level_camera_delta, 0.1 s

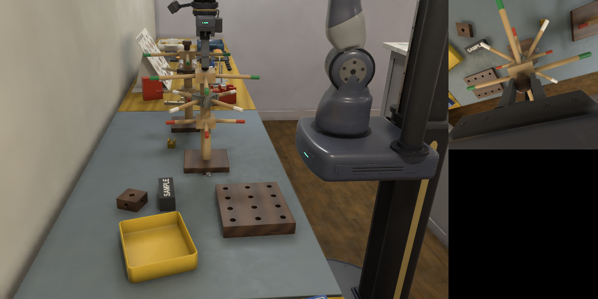R -50 216 1077, -1 100 1, -7 -1 100, 29. Base. Camera 1323, 0 40 91, 100 -1 0

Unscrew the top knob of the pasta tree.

R500500500500468500471 B500500500
